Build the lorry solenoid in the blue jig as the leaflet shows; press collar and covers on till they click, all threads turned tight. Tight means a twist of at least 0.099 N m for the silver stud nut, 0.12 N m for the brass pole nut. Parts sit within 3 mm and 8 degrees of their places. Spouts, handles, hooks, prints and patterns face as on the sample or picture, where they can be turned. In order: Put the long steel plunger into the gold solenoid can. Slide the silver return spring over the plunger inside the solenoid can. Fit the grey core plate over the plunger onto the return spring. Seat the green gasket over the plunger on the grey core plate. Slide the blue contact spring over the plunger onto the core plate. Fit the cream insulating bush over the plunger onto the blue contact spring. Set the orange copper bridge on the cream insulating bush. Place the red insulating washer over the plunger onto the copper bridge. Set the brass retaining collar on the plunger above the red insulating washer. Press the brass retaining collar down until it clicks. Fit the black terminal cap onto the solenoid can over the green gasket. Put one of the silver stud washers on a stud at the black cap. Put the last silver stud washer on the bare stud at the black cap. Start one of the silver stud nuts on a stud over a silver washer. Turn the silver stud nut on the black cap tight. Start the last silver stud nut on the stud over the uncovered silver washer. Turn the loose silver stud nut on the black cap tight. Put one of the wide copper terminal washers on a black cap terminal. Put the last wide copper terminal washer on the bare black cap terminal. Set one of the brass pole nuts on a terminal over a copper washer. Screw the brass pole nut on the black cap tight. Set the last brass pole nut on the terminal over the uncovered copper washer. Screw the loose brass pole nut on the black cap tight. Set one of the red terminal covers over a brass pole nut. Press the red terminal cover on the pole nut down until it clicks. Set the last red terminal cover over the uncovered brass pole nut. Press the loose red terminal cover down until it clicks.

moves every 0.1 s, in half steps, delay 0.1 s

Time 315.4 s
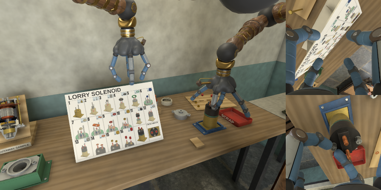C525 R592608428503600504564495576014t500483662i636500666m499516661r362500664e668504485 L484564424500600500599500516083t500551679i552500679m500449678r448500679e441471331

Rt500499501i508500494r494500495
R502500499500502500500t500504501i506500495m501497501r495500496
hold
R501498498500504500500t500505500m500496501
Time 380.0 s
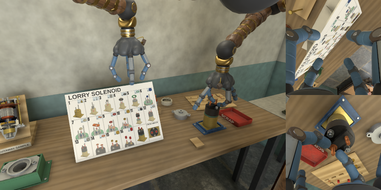C525 R593607435500600500466500594024t500478663i637500665m500521663r363500665e670489486 L484563424500600500599500516083t500551679i552500679m500449678r448500679e441471331

R502496499i508500493r492500493
R502482499
R502466499
R505444504i502500499r498500499
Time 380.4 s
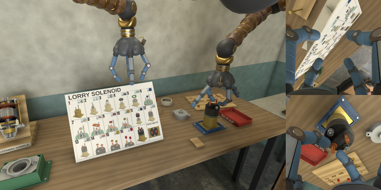C525 R593604435500600500466500594024t500478663i645500658m500522663r355500658e671486486 L484564424500600500599500516083t500551679i552500679m500449678r448500679e441471331

R512434516500504500500t500498500m500502500
R531456551500522500500
R551490583500542500500e597486489
R561520599500554500500e604512484
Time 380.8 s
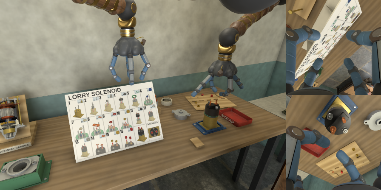C525 R599595446500600500482500598028t500476663i646500657m500523663r354500657e684478485 L484564423500600500599500516083t500551679i552500679m500449678r448500679e441471331

R560534601500558500500
R559542598500558500500
R556544595502558501500
R556544595502558501500
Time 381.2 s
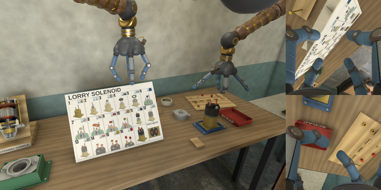C525 R612604468500600499526501597028t500476663i646500658m500524663r354500657e702483481 L484563424500600500599500516083t500551679i552500679m500449678r448500679e441472331

R558544596502556499500
R558544596502556499500
R556544595502556501500
R556544595502558501500
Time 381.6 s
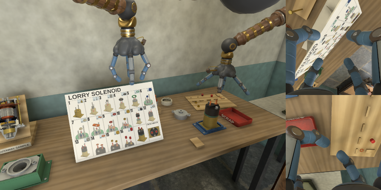C525 R624614489500600499564501577028t500476663i646500658m500524663r354500657e713490476 L484563424500600500599500516083t500551679i552500679m500449678r448500679e441472331

R558544596502558501500
R554546593502556501500
R551548590502554501500
R544544577502548499500
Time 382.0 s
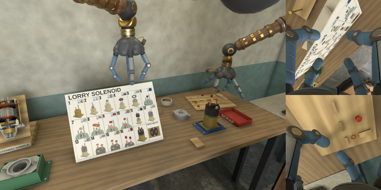C525 R635624510500600499591501542028t500476663i646500658m500524663r354500657e717499474 L484563424500600500599500516083t500551679i552500679m500449678r448500679e441472331

R537540561502538499500
R522534538504522499500
R511528520504510501500
R503516505502502501500
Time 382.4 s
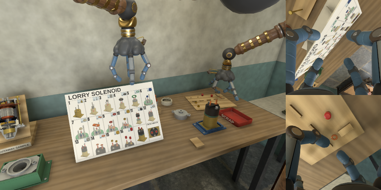C525 R641632520500600499597500524028t500476663i646500658m500524663r354500657e716505473 L484563424500600500599500516083t500551679i552500679m500449678r448500679e441471331

hold
R501498498
hold
hold
hold
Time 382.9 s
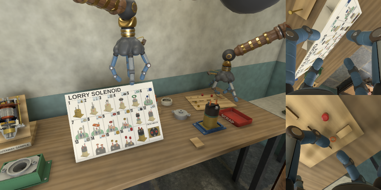C525 R641633520500600500597500524028t500476663i646500658m500524663r354500657e716506473 L484563424500600500599500516083t500551679i552500679m500449678r448500679e441471331

R501510498
R499522498e490526499
R499528498
R501528498
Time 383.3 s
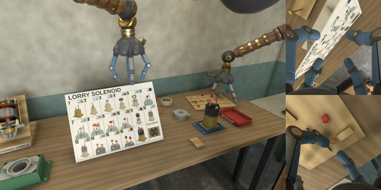C525 R641637520500600500597500524028t500476663i646500658m500524663r354500657e715509473 L484563424500600500599500516083t500551679i552500679m500449678r448500679e441471331

R501524498
R501516498
R501508498
R501504498
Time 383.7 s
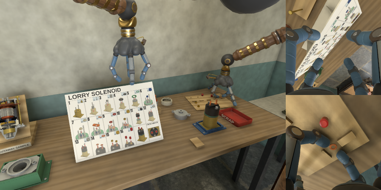C525 R641641520500600500597500524028t500476663i646500658m500524663r354500657e713512473 L484563424500600500599500516083t500551679i552500679m500449678r448500679e441471331

hold
Rt500505500m500495500
hold
hold
Rt500505500m500495500
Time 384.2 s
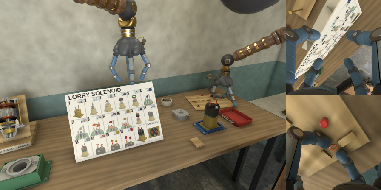C525 R641641520500600500597500524019t500481662i646500658m500520662r354500657e713512473 L484563424500600500599500516083t500551679i552500679m500449678r448500679e441471331

Rm500496500
Rt500504500m500496500
Rt500504501m500496501
Rt500499500m499500500
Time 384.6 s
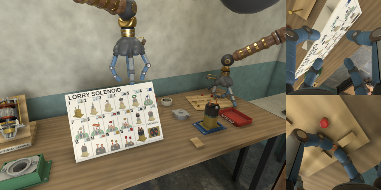C525 R641641520500600500597500524011t500485662i646500658m500516662r354500657e713512473 L484563424500600500599500516083t500551679i552500679m500449678r448500679e441471331

Rt500501498i498500502m500497497r502500502
R502502499t500502497i494500505m500496496r507500506
R502498499i492500506
R502490499t500503499i492500506m500496498r508500507
